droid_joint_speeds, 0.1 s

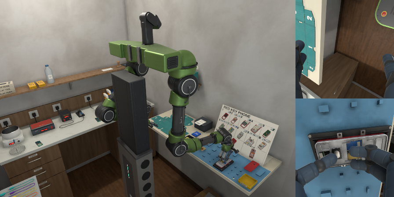R joints 12 -11 102 10 -57 163, 431 -285 935, -9 0 -100, -100 -4 9, 18, tips 0 -20 133, 12 15 131, -12 15 131. L joints 8 -56 137 0 -94 0, 159 232 1010, 45 6 -89, -88 -13 -45, 126, tips 0 75 145, 12 -74 147, -12 -74 147. Torso joints 831. Base. Camera -588 -930 1931, 49 77 -41, 83 -56 -6

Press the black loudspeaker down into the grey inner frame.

[0.00, 0.01, 0.00, 0.00, -0.01, 0.00, 0.86, 0.000, 0.021, -0.011, 0.000, 0.000, 0.000, 0.000, 0.000, 0.000, 0.01, 0.00, 0.00, 0.00, 0.00, -0.01, 0.00, 0.000, 0.000, 0.000, 0.000, 0.000, 0.000, 0.000, 0.000, 0.000, 0.000, 0.000, 0.000, 0.00]
